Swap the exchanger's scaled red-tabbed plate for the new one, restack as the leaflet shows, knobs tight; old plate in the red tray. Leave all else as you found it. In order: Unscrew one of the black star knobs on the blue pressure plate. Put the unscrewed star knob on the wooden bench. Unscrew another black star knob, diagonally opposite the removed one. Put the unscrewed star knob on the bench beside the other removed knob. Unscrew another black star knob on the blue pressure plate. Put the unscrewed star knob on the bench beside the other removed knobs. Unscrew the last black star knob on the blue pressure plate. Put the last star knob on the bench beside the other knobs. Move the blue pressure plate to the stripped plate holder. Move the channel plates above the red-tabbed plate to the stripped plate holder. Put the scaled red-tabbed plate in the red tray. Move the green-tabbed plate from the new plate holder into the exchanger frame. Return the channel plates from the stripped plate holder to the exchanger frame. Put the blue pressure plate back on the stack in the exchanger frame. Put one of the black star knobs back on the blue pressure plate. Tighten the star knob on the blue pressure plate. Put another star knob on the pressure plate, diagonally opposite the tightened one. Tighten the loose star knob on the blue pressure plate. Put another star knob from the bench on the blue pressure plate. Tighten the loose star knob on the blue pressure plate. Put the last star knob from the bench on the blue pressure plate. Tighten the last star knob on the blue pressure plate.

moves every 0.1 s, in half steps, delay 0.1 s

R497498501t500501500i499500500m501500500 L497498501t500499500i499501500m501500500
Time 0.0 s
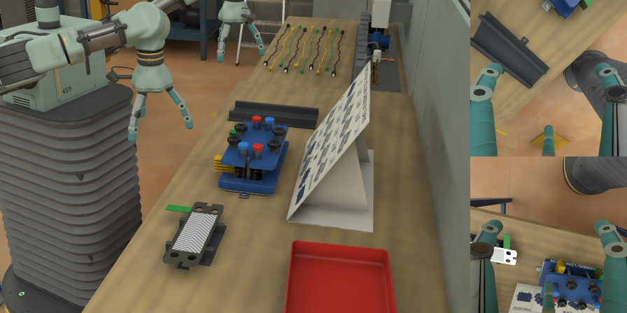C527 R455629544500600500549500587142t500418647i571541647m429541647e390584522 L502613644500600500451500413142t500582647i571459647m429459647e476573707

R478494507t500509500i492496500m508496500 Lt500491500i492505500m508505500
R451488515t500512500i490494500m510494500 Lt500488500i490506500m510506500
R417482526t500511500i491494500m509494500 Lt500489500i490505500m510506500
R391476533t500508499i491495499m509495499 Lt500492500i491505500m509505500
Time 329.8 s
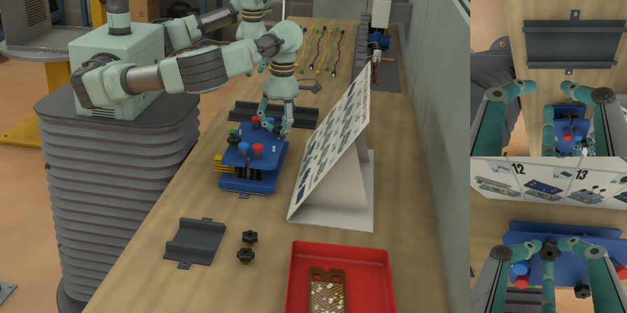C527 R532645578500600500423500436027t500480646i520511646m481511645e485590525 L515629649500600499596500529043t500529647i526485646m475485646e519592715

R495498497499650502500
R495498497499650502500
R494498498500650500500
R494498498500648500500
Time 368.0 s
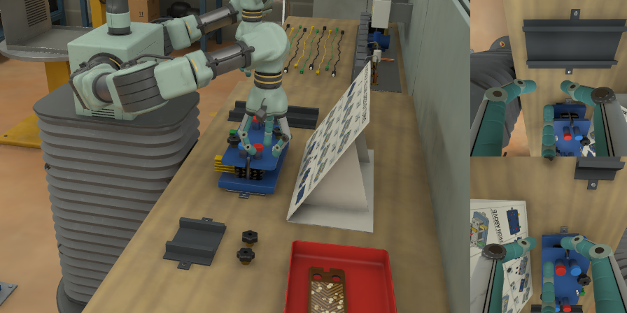C527 R519635521500600501420499561044t500470647i526515647m474515646e452589497 L514629649500600499596500529043t500529647i526485646m475485646e519593715

R467502370498456499500
R468516375498456499500
R468536382497458501500
R474564398497464501500
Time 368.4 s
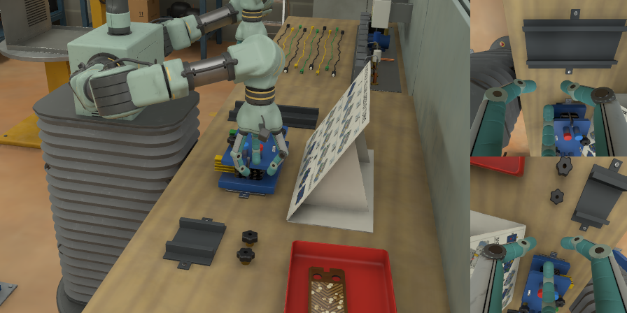C527 R514636499500600501408500539044t500470647i526515647m474515646e443591493 L514629648500600500596500529043t500529647i526485646m475485646e519593715

R479588421497472501500
R487596448500480500500
R490590472
R495564489
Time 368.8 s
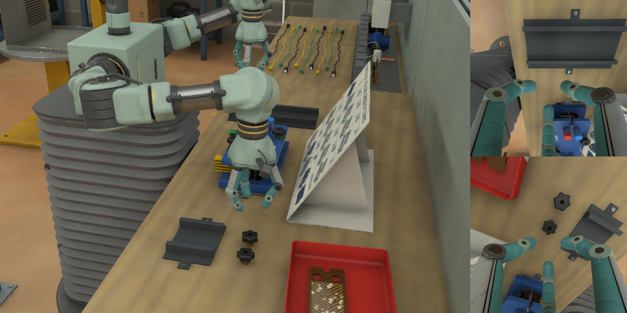C527 R511650486500600501403499524044t500470647i526515647m474515646e440598490 L514629648500600500596500529043t500529647i526485646m475485646e519593715

hold
R498510503
R498500503498500499500
hold
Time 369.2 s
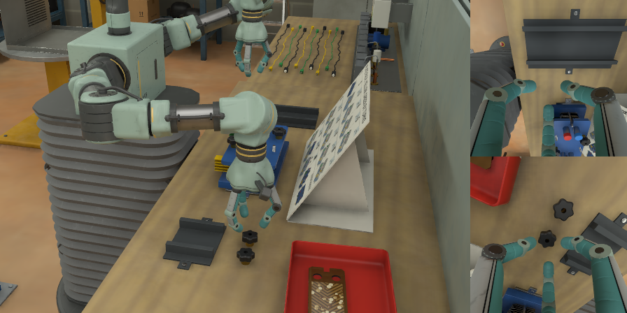C527 R510657486500600501403500523044t500470647i526515647m474515646e439601489 L514629648500600500596500529043t500529647i526485646m475485646e519593715

hold
R503512502
R505524503
R505534503
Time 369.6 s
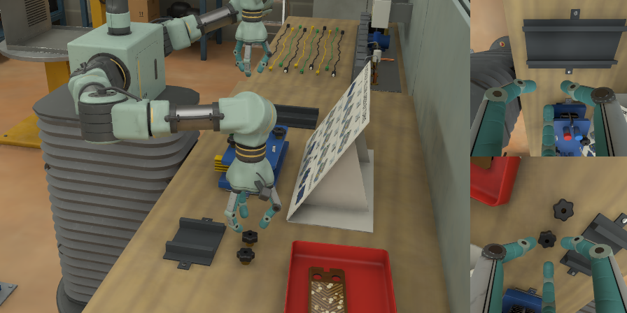C527 R510658485500600500403500523044t500470647i526515647m474515646e440602489 L514629648500600500596500529043t500529647i526485646m475485646e519593715

R503530502
R501528503
R499524502
R496516502
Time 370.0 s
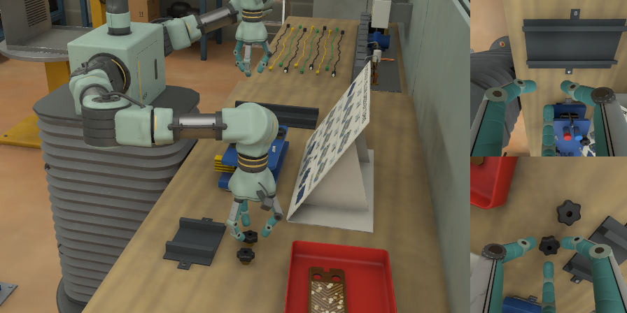C527 R511663486500600500403500523044t500470647i526515647m474515646e440604489 L514629648500600500596500529043t500529647i526485646m475485646e519593715

hold
hold
hold
hold
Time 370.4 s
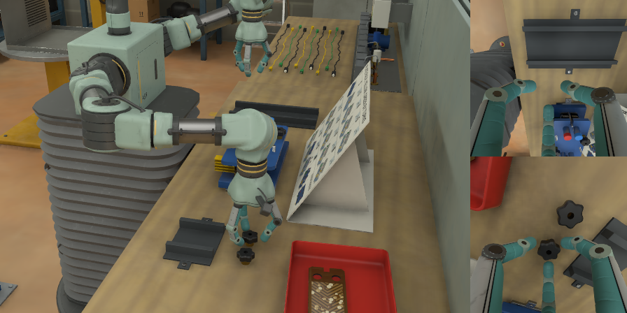C527 R511665485500600500403500523044t500470647i526515647m474515646e440605489 L514629648500600500596500529043t500529647i526485646m475485646e519593715

hold
R499496504
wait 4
Rt500505500i496497500m503498500
hold
Rt500505500m503498500
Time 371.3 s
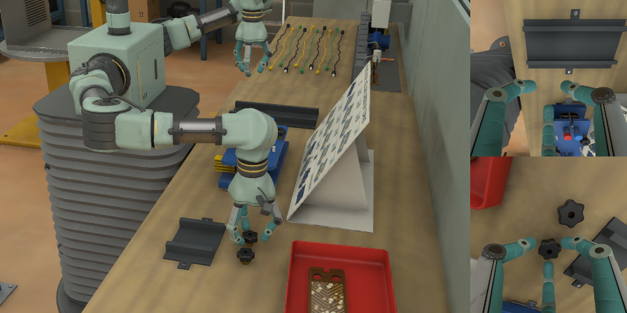C527 R511665486500600500403500523040t500473647i524514647m475514646e440605489 L514629648500600500596500529043t500529647i526485646m475485646e519593715

Rt500505500i496498500m504498500
Rt500505500i496498500
Rt500503500i496498500m503498501
Ri499499499m501500500
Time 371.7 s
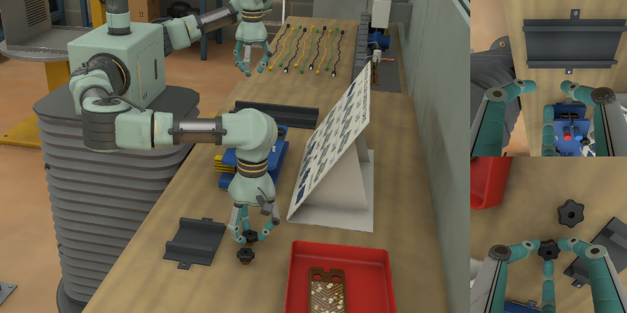C527 R511665486500600500403500523032t500477647i521512647m478512646e440605489 L514629648500600500596500529043t500529647i526485646m475485646e519593715

R499494502t500506497i493495496m507496497
R499484502t500511495i486492493m513493494
R499466504498498499500t500514494i483490492m516491492
R497434508498494499500
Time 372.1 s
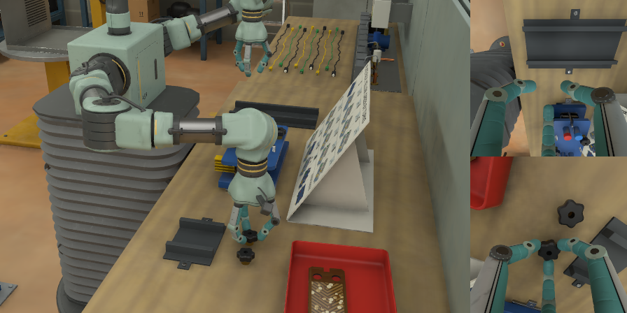C527 R511664486500600500403500523030t500479646i520512646m479512646e440604489 L514629648500600500596500529043t500529647i526485646m475485646e519593715

R497406515500488500500t500509496i489493495m510494495
R497386529500472500500
R498378547499454502500
R495386572499424502500
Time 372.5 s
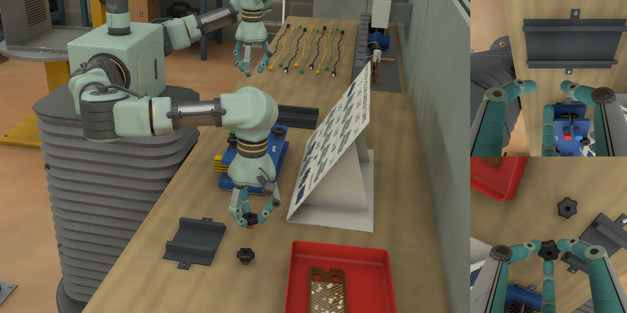C527 R511650488500600500401500514029t500479646i520512646m479512646e440596490 L514629648500600500596500529043t500529647i526485646m475485646e519593715

R494400592499402502500
R491424610500382500500
R492446620500372500500t500510496i487492494m512493495
R493468623500368500500t500512495i486491493m514492493
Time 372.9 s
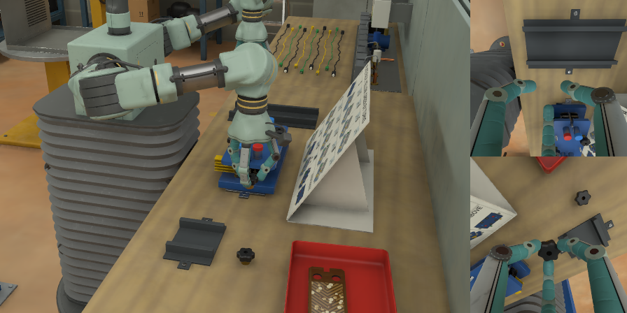C527 R511635502500600499408500460029t500479646i520512646m479512646e441587493 L514629649500600500596500529043t500529647i526485646m475485646e519593715

R493484625501366503500t500513494i484490492m516491492
R494492624502366501500
R493496625502364501500
R491496624502364501500m515491493
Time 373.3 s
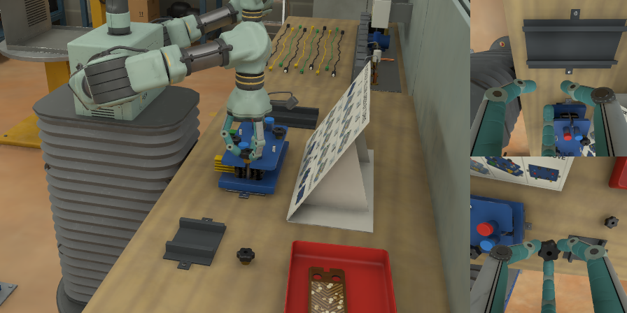C527 R510632520500600499452499412029t500479646i520512646m480512646e444584496 L514629648500600500596500529043t500529647i526485646m475485646e519593715

R491498624500366500500
R491496624500366500500
R491498624500366500500
R491498624502366501500
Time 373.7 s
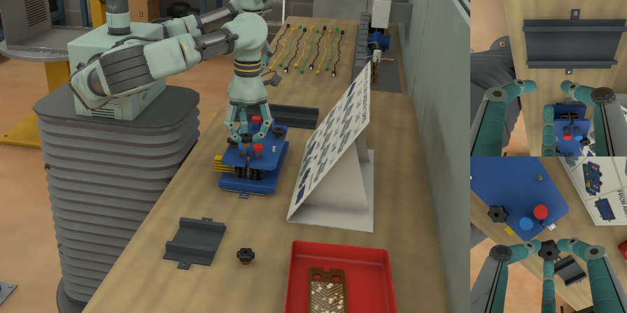C527 R509632543500600499536499407029t500479646i520512646m480512646e453579502 L514629649500600500596500529043t500529647i526485646m475485646e519592715

R493498623502366501500
R493498623502366501500
R493498623502364501500
R491498624502364501500
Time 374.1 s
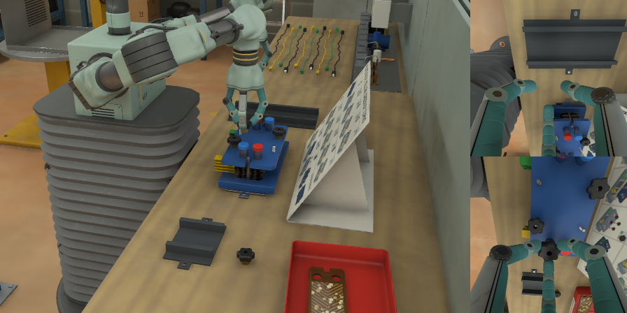C527 R508632563500600499590500457029t500479646i520512646m480512646e463575511 L514629649500600500596500529043t500529647i526485646m475485646e519592715

R491500617500370500500
R493512597500394500500
R494524570500424500500
R496524538502456501500
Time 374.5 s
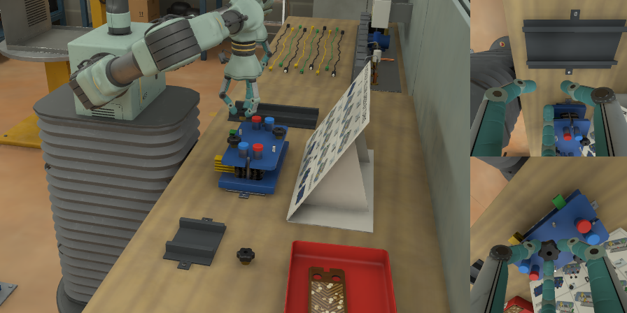C527 R507633581500600499597500525029t500479646i520512646m480512646e473574521 L514629649500600499596500529043t500529647i526485646m475485646e519592715

Rt500508497i489493495m510494496
hold
R496498499
Rm511494495
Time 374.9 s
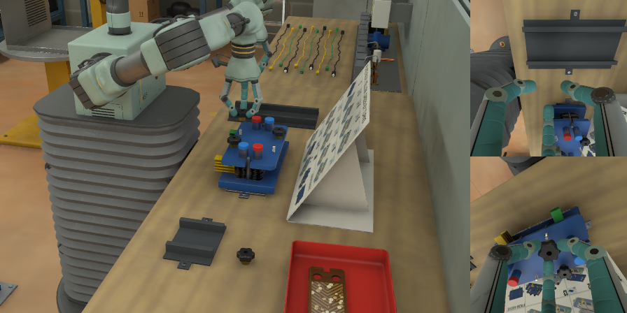C527 R507636584500600500592501538030t500479646i520512646m479512646e474575522 L514629649500600499596500529043t500529647i526485646m475485646e519592715

hold
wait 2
R498500496
hold
hold
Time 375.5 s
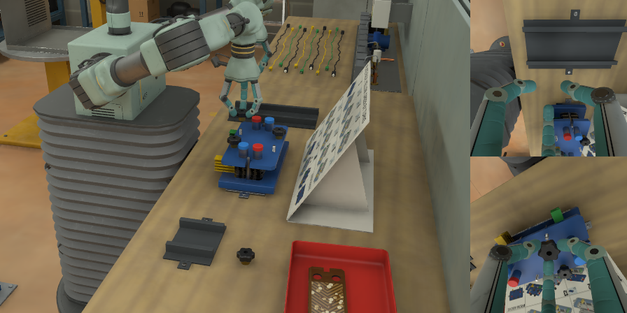C527 R507636584500600500593500538030t500479646i520512646m479512646e474575522 L514629649500600499596500529043t500529647i526485646m475485646e519593715

hold
hold
R496508499
R493518496501500498500
R493528496
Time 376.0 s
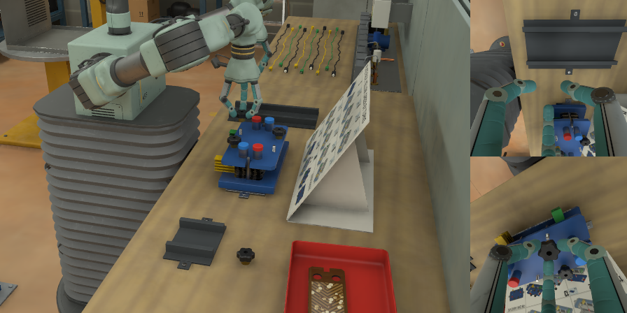C527 R507637584500600500593500538029t500479646i520512646m479512646e474575522 L514629649500600499596500529043t500529647i526485646m475485646e519593715

R495528497
R498524499
R497518501
R498514499
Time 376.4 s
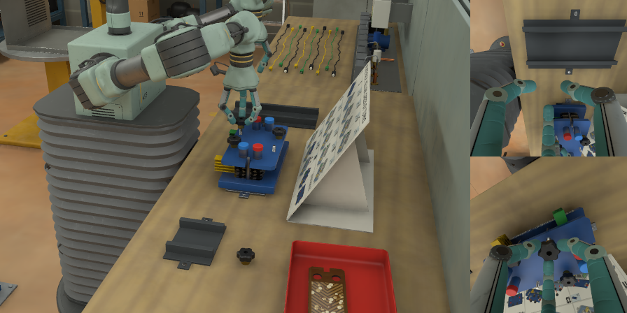C527 R506642583500600500593500538029t500479646i520512646m479512646e475578520 L514629649500600499596500529043t500529647i526485646m475485646e519593715

R497512501
R498512499
R497512501
hold
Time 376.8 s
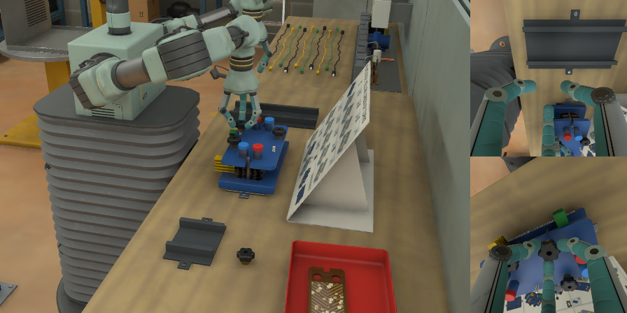C527 R506644583500600500593500538029t500479646i520512646m479512646e476579520 L514629649500600499596500529043t500529647i526485646m475485646e519593715

hold
hold
R499500502500524500500t500512495i485490493m515491493
R499500502500550500500t500520490i476485486m524486486
R499500502500590500500t500523488i472483482m528484482
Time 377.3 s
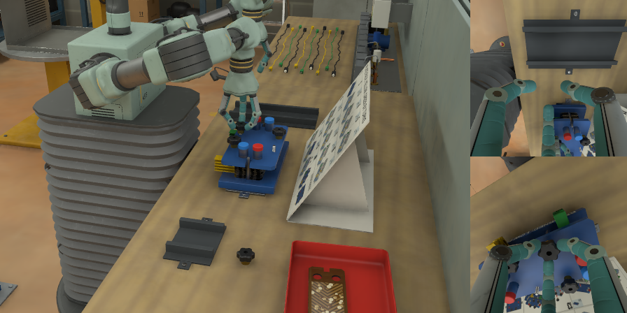C527 R506645583500600500594500533029t500479646i520511646m480512646e476580520 L514629649500600499596500529043t500529647i526485646m475485646e519593715

R499500502500618500500t500526485i469482478m531482478
R499500502500638500500t500529483i466480474m534480475
R499498502501646498500t500531481i463479470m536478471
R499498502501648498500
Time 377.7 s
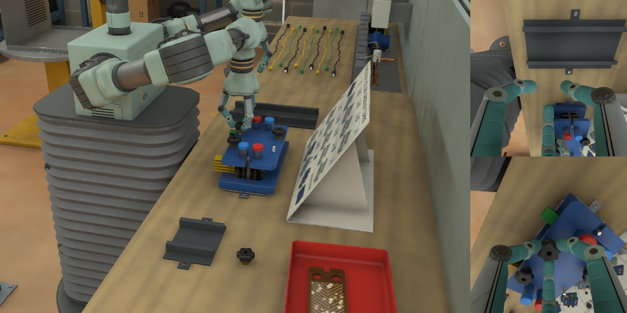C527 R506645583500600500595500469028t500479646i519511646m481512645e477582520 L514629649500600499596500529043t500529647i526485646m475485646e519593715

R499498502501650498500
R500498500500650500500
R498498499500650500500
R498498499500650500500
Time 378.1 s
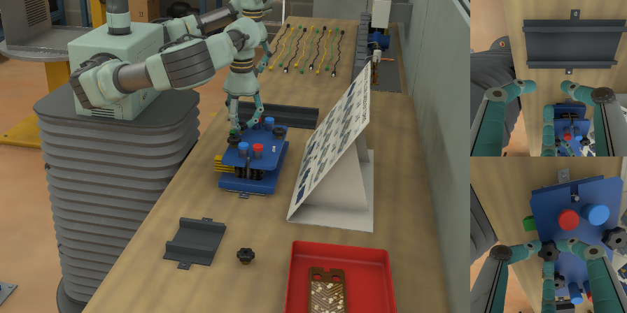C527 R507645584500600500541500409027t500480646i519511646m481511645e478585520 L514629649500600499596500529043t500529647i526485646m475485646e519593715

R497498501501648498500
R497498501501648498500
R497498501500648500500
R497498501502650501500
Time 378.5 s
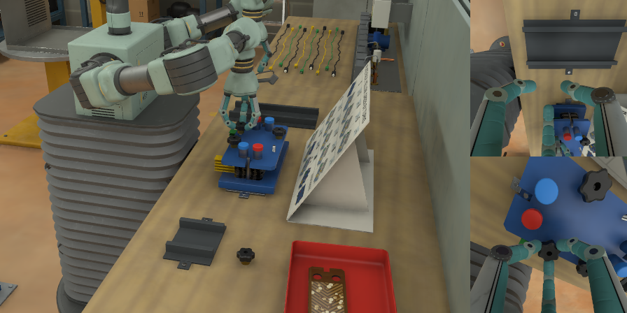C527 R507645584501600500460500408027t500480646i519511646m481512645e479588519 L514629649500600499596500529043t500529647i526485646m475485646e519593715

R497498501502650501500
R496498499500650500500
R496498499500648500500
R496500502500648500500
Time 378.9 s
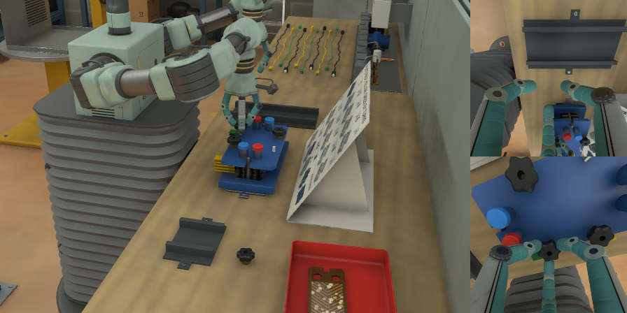C527 R507645583500600500409501459027t500479646i520510646m481512645e480590519 L514629649500600499596500529043t500529647i526485646m475485646e519592715

R496498502500648500500
R496498502500648500500
R496498502500650500500i462480471m534478472
R496500502501650498500
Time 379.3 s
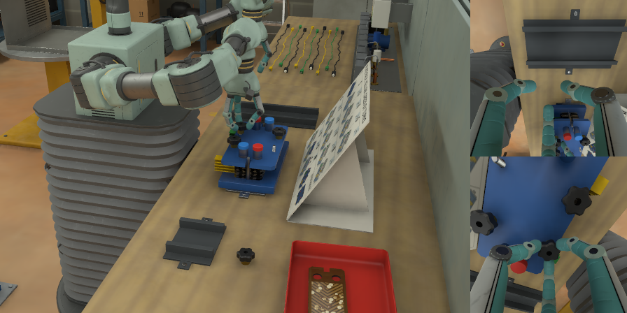C527 R507645583500600500413501550027t500479646i520510646m481512645e481595519 L514629649500600500596500529043t500529647i526485646m475485646e519592715

R496498502501650498500
R496498502503648499500
R498500503502648501500
R498500503502648501500
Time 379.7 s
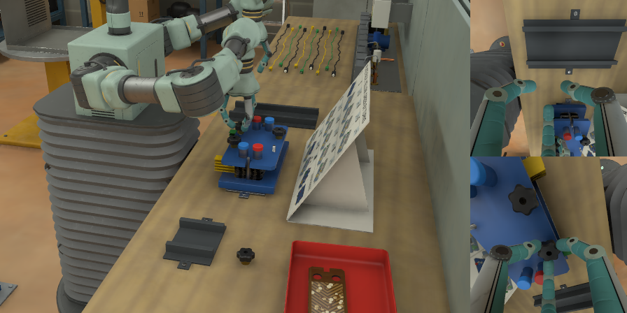C527 R507645583501600500479500598027t500479646i519511646m481511645e483600519 L514629649500600500596500529043t500529647i526485646m475485646e519592715

R498498503500642500500
R498498503501602498500
R498498503501556498500
hold
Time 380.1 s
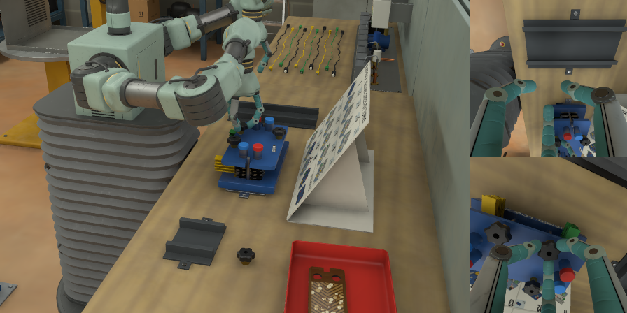C527 R506645583500600500549500587027t500479646i519511646m481511645e484604519 L514629649500600500596500529043t500529647i526485646m475485646e519593715

R498498503500504500500
hold
hold
R498494503t500517492i479489488m520487488
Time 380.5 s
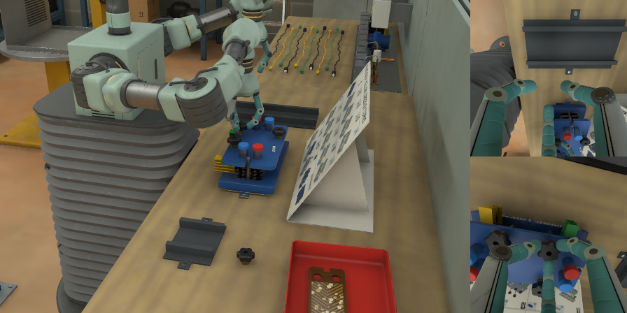C527 R506645583500600500553500585027t500479646i519511646m480511645e484604520 L514629649500600500596500529043t500529647i526485646m475485646e519592715

R498490503500496500500t500501500i499500500m501500500
R498484503501476498500t500499500i501501500m499501500
R499480502501450498500t500498500i502501500m499501500
R499482502501410498500t500498499i503501499m498502499
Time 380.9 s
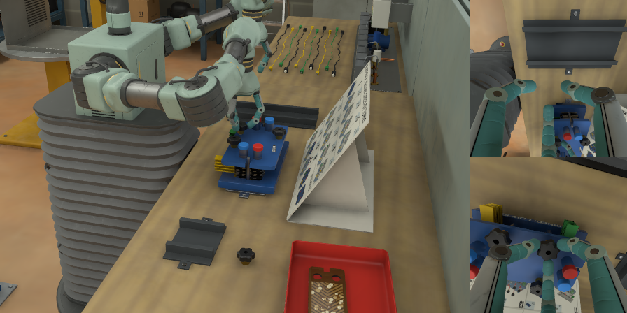C527 R506644583500600500544500590033t500476647i520512646m478512646e484603520 L514629649500600500596500529043t500529647i526485646m475485646e519592715

R499488502498382499500t500495499i505502500m496503500
R497494501498362499500t500494500
R498498499499354497500t500496500i503502501
R498498499499352497500m499501501
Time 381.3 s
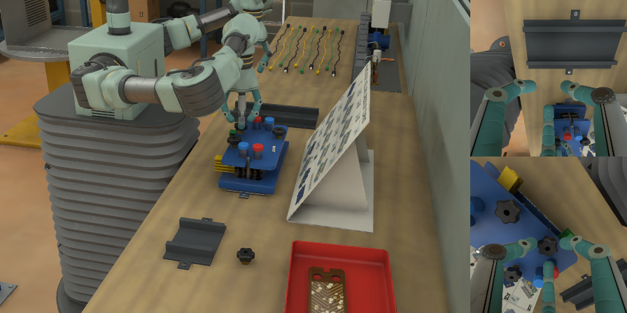C527 R507643584501600500475500597042t500470646i525514646m475515646e482597519 L514629649500600499596500529043t500529647i526485646m475485646e519592715

R498498499499352497500
R497498501499352497500
R497498501498352499500
R497498501497352498500
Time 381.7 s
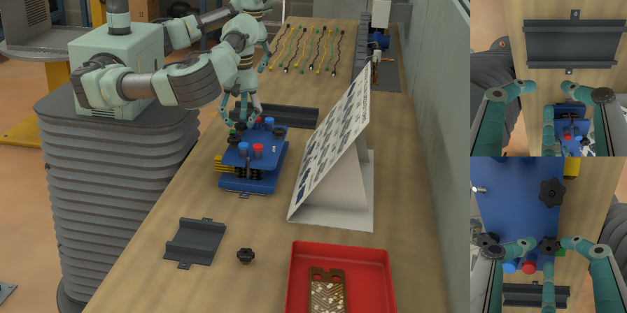C527 R507643584502600501412501547043t500470646i525514647m474515647e480592518 L514629649500600499596500529043t500529647i526485646m475485646e519593715

R497496501498352496500
R496496499498350496500
R498498499498350496500
R498498499498350496500
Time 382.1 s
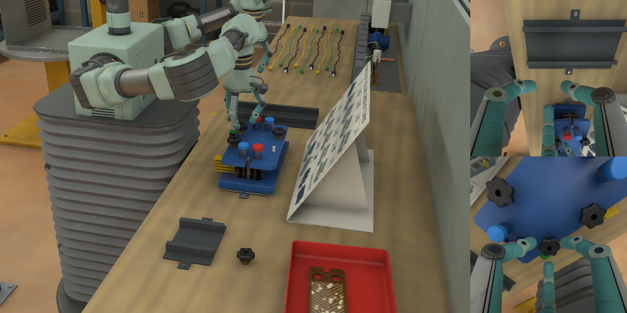C527 R507643584502600501403502476043t500470646i525514647m474515647e479589518 L514629649500600499596500529043t500529647i526485646m475485646e519593715

R498498499498352496500
R497498501498352496500
R497498501498352496500
R497498501495352497500
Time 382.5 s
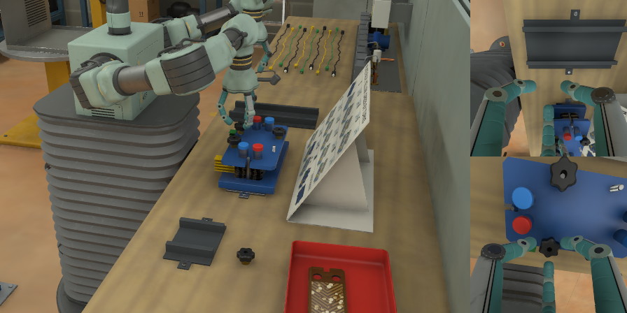C527 R507643584503600502463503407043t500470646i525514647m474515647e477585518 L514629649500600499596500529043t500529647i526485646m475485646e519593715

R498496499496352495500
R498496499496352495500
R497498501496352495500
R497498501496352495500
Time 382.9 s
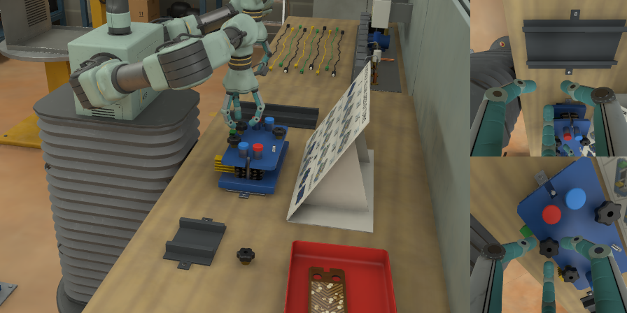C527 R507643584503600502534501406043t500470646i525514647m474515647e476583518 L514629649500600499596500529043t500529647i526485646m475485646e519593715

R497498501496350495500
R497500501496350495500
R498504499494352494500
R498510499494352494500
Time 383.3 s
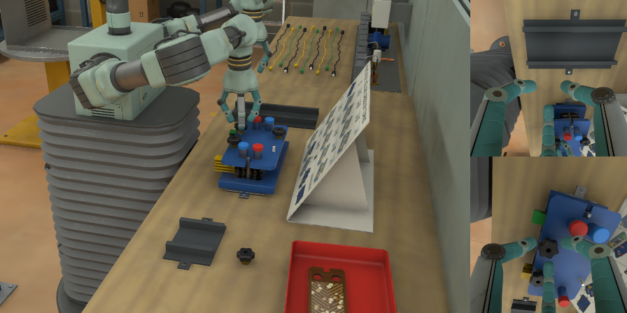C527 R507643584504600503596497473043t500470646i525514647m474515647e475581518 L514629649500600499596500529043t500529647i526485646m475485646e519593715

R498514499494360494500
R497512501495398497500
R497506501497442498500
hold
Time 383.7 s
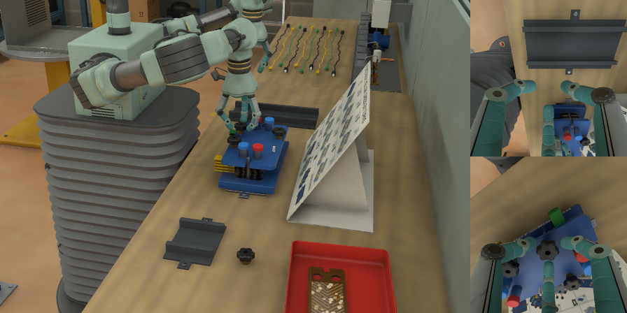C527 R507645584504600503593495536043t500470646i525514647m474515647e475581518 L514629649500600499596500529043t500529647i526485646m475485646e519593715

hold
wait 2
R497498501502502501500t500504501i496498500m504497500
hold
Rt500504500i496498500m504497500
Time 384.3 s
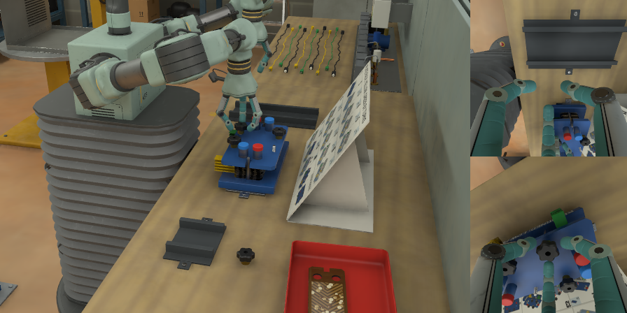C527 R507646584504600503593495538040t500472647i524514647m476514647e475581518 L514629649500600499596500529043t500529647i526485646m475485646e519593715

R498498499t500506500i496497500m504498500
R498498499500502500500t500506500i496497500m505498500
R498498499500506500500t500500499i496497500m501500500
R497498501502524501500t500502499i499500499m502499499
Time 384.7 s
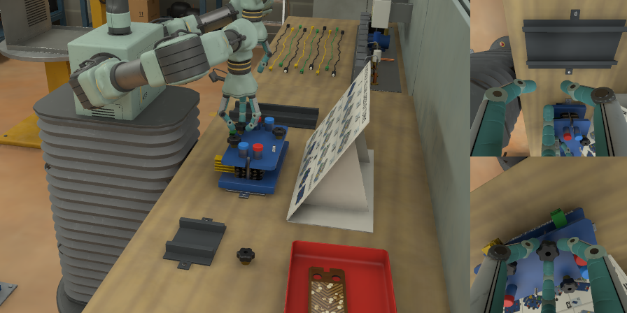C527 R507646583504600504593495537032t500476648i520511647m479513647e474581518 L514629649500600499596500529043t500529647i526485646m475485646e519593715

R497498501502550501500t500515493i484491491m517489491
R497498501503586502500t500525488i472485482m528483482
R497498501505618503500t500526487i471484481m530482480
R497496501507638504500m528482481
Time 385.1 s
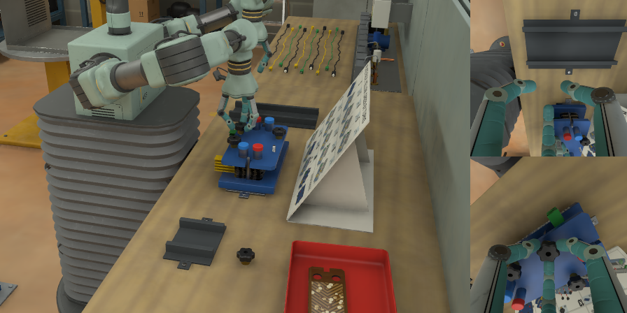C527 R507646583504600503600496507029t500478646i519510646m480513646e475582518 L515629649500600499596500529043t500529647i526485646m475485646e519593715

R497496501507646504500t500524488m528481481
R497496501506648506500t500527486i468482478m531479478
R497496501506648506500t500526486i469483478
R497496501507648504500i468483478
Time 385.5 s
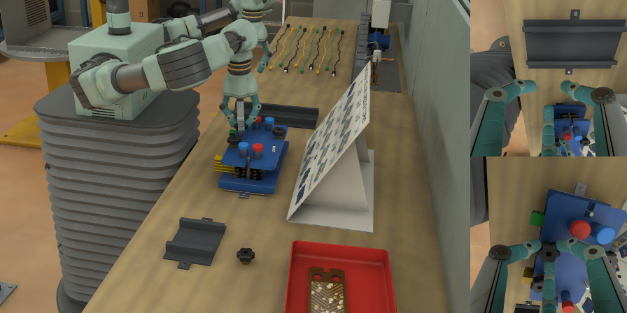C527 R507646584504600503574500433028t500478646i519510646m481513646e476584517 L515629649500600499596500529043t500529647i526485646m475485646e519592715

R497496501507648504500t500529483i465481474m534477474
R497496501507650504500t500532480i462479469m537476469
R497496501507650504500
R496496502507650504500m536476470
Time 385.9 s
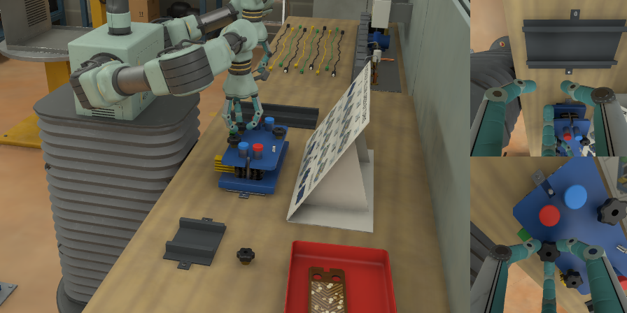C527 R507646583504600503499503400028t500478646i519510646m481512646e477587517 L514629649500600500596500529043t500529647i526485646m475485646e519592715

R496496502507648504500
R496496502508648506500
R496496502508648506500
R496496502507648504500
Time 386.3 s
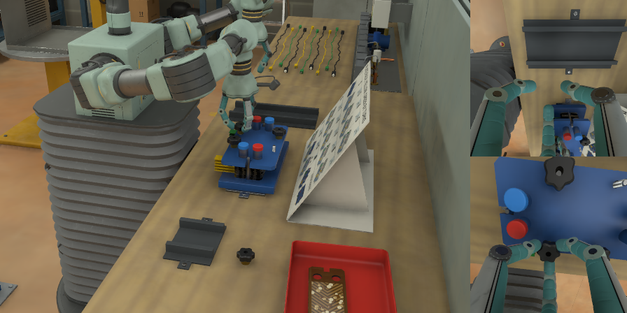C527 R507646583504600503425505434028t500478646i519510645m481512645e478591517 L515629649500600500596500529043t500529647i526485646m475485646e519592715

R497496505507648504500
R497496505507648504500i462481470
R497496505507648504500
R498496503507648504500e512538501
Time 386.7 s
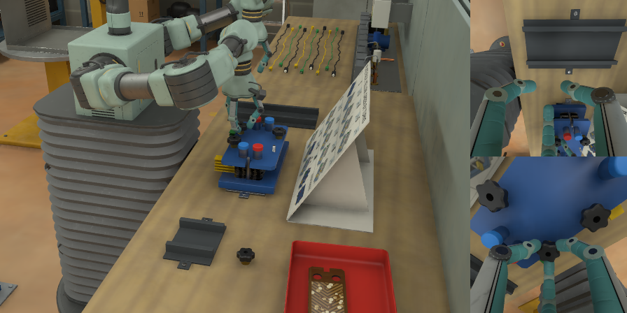C527 R507646583504600503401503511027t500478646i518510645m481512646e479595516 L514629648500600500596500529043t500529647i526485646m475485646e519592715

R498496503507648504500
R499496504507648504500i463480471m537476470
R499496504507650504500
R499496504507650504500
